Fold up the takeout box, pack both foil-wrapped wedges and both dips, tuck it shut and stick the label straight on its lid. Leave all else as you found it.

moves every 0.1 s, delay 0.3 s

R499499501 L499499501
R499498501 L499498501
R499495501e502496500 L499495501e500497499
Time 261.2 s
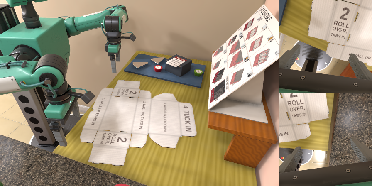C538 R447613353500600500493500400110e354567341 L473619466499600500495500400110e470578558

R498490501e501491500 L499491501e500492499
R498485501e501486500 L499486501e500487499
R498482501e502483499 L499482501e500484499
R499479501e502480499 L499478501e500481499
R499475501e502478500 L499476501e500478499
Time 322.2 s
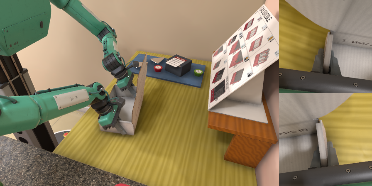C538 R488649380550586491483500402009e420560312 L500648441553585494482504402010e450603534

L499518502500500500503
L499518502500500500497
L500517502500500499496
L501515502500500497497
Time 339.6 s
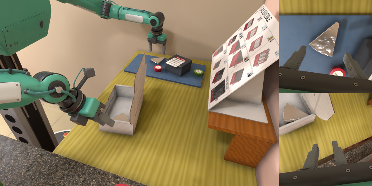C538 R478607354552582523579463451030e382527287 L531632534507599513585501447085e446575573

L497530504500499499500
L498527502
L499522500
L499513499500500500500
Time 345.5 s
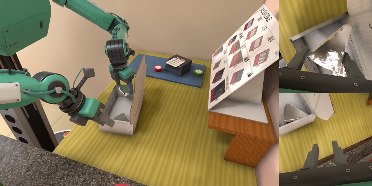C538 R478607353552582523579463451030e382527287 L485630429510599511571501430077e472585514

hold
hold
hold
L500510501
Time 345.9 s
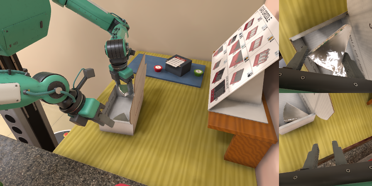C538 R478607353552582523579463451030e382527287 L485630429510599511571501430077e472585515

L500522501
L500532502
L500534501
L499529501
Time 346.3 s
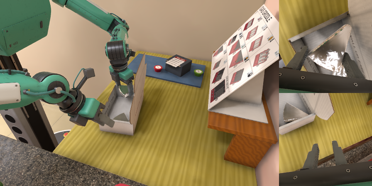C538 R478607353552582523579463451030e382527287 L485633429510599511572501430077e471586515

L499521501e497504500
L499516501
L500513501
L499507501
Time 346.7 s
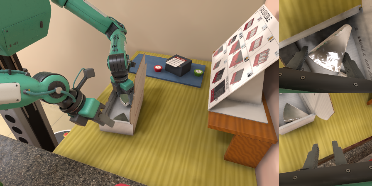C538 R478607353552582523579463451030e382527287 L485646429510599511571501430077e468591515

hold
hold
L499499502499500500507
hold
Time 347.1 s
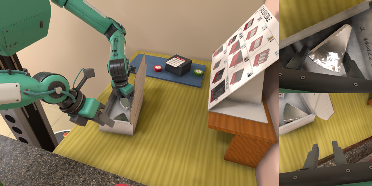C538 R478607353552582523579463451030e382527287 L485651429510599511571501430077e467592515

hold
hold
L500497501
L500486501
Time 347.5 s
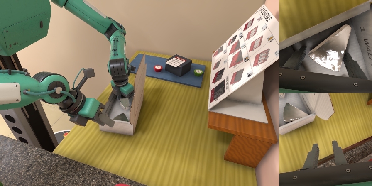C538 R478607353552582523579463451030e382527287 L485651429510599510571500430084e467592515

L499473501
L499460501
L499452502e513483499
L500451508e515479504
L501456517501501500500e518471514
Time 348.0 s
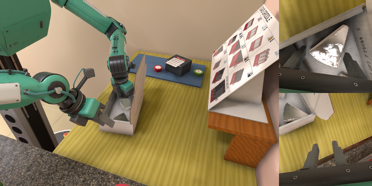C538 R478607353552582523579463451030e382527287 L485645429510599510571500430084e468590516

L503471534e511474531
L504488549500501500500e499483546
L505498556500501500500e491489552
L508499556500502499500e488488551
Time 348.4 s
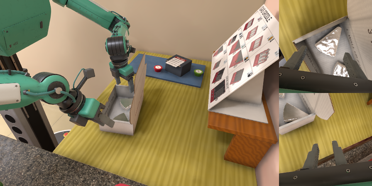C538 R478607353552582523579463451030e382527287 L486626432510599510571500430084e474581519

L515499551500502499500e488486546
L524499547501503499500e489484541
L534500539501504499500e492484530
L542499532501505498500
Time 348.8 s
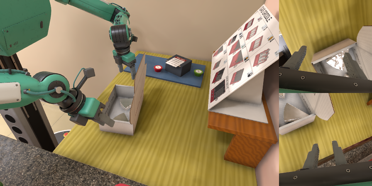C538 R478607354552582523579463451030e382527287 L488623454511599510570500428084e471575540

L547499526501507498500
L549499522501509497500
L551499519501512496500
L551499515501514495500
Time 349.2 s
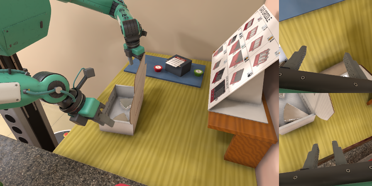C538 R478607353552582523579463451030e382527287 L502623471513599510565499424084e467568554

L552499512501515494500
L552500510501516494500
L552500510502517493500
L552500510502517493500
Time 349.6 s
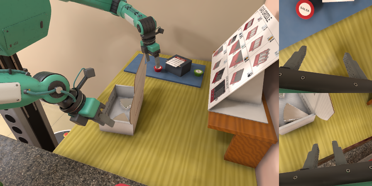C538 R478607353552582523579463451030e382527287 L524623479519598509552498414084e468564556

L553499510502517494500
L553499510501517494500
L552500509501517494500
L553499510501517493500
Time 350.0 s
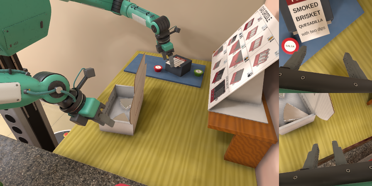C538 R478607353552582523579463451030e382527287 L546623484529596505530496405084e471563553

L553499509501517493500e514496474
L551500509502517494500e515495469
L551503509502516494500e516497461
L544509507501514495500e515500455
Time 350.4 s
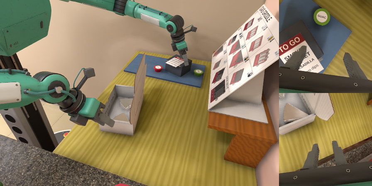C538 R478607353552582523579463451030e382527287 L569623489537593499505497400084e475562546

L527517504500509496500
L510522500
L499515499
L497505499
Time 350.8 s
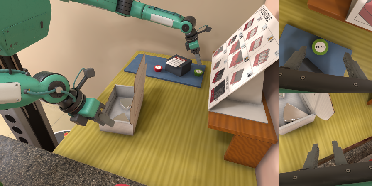C538 R478607353552582523579463451030e382527287 L590625494542590492482500402084e481560532

hold
hold
hold
hold
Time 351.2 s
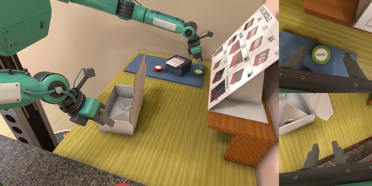C538 R478607353552582523579463451030e382527287 L593632494544589490478500402084e481562527

L498499499
hold
L498498499
L498498500
hold
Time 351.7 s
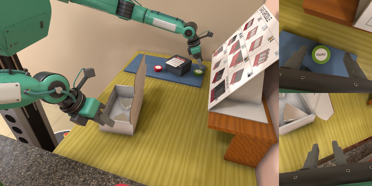C538 R478607353552582523579463451030e382527287 L593632494544589490479500402084e481563527

hold
L498508504500500500485
L499517507
L499523506
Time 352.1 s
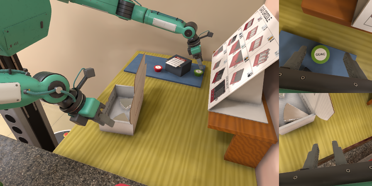C538 R478607353552582523579463451030e382527287 L593632493544589490479500402084e481563527

L499523502
L498523500
L498518500
L498510501
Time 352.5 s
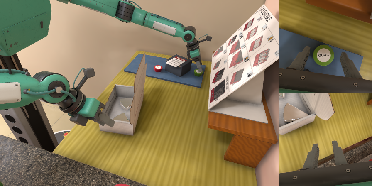C538 R478607353552582523579463451030e382527287 L593639495544589490478500402069e481565523

hold
hold
hold
L497498500
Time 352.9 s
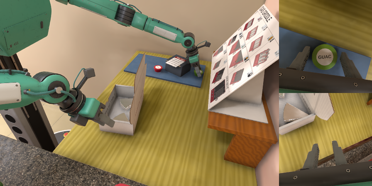C538 R478607353552582523579463451030e382527287 L593646495544589490479500402069e481568516

L497498500500500500497
hold
L497498501500500500497
hold
L497498501500500500497
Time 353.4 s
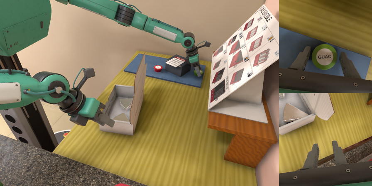C538 R478607353552582523579463451030e382527287 L593646495544589490478500402066e481568516

hold
L498498500500500499497
hold
L497499501500500500497
